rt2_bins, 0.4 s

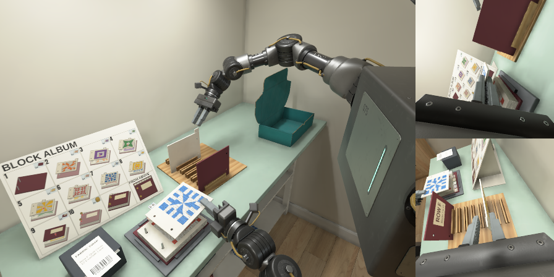R 645 -366 195, 33 63 -70, 88 -47 0, 22. L 498 -27 86, 85 -53 0, -6 -9 -99, 3. Base. Camera 299 459 620, 30 -82 -50, -95 -32 -5

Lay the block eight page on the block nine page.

0 128 128 128 128 128 128 205 128 128 126 128 128 128 254 128 128 128
